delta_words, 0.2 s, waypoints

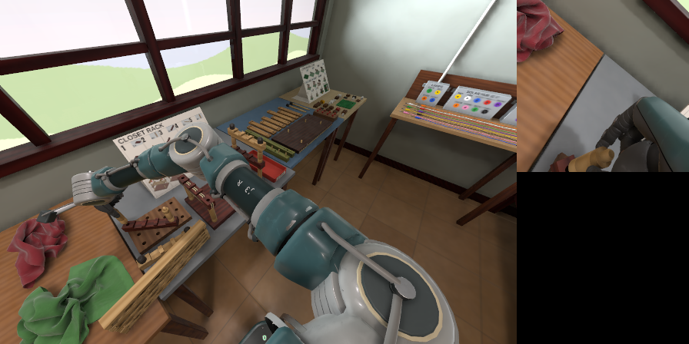R -503 533 341, 0 100 0, -75 0 66, 8, tips 16 31 124, 16 62 125, 7 45 63, -10 43 56, -22 42 51. Base. Camera 670, 0 70 71, 100 0 0

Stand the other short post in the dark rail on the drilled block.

R down 3 tipright 1 close 8t501513496i502487496m500500500r500500500l500500500 B500501501
